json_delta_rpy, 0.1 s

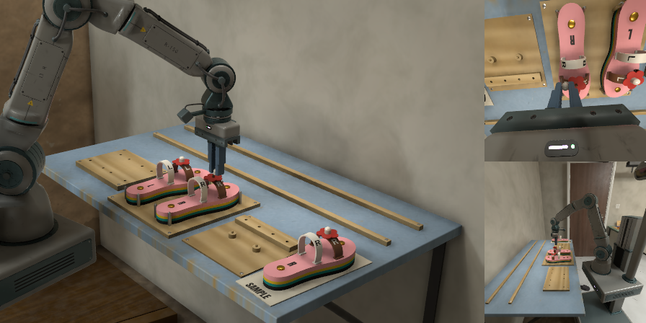R 389 -310 113, 0 0 -100, 22 98 0, 13. Base. Camera -775 -1236 719, 75 55 -37, 60 -80 3

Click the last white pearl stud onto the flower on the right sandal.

{"arm": {"position": {"x": 4.2, "y": 5.4, "z": -1.0}, "grip": 0.00}}
